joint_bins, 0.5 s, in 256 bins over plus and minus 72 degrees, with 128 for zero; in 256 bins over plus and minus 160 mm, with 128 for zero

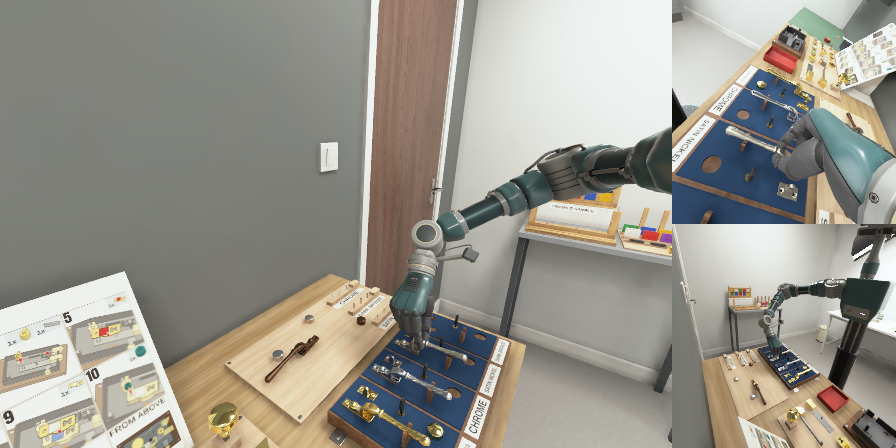R joints 60 71 -92 95 122 -52 -70, 395 -252 56, -22 5 -98, 22 97 0, 1, tips 17 35 124, 17 56 126, 6 45 63, -10 43 56, -22 42 51. Torso joints 836. Base. Camera 302 313 484, 45 -84 -30, -88 -48 1

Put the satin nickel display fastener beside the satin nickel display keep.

126 130 128 131 126 133 126 0 128 128 128 128 128 128 128 128 128 128 128 128 128 128 128 128 128 128 128
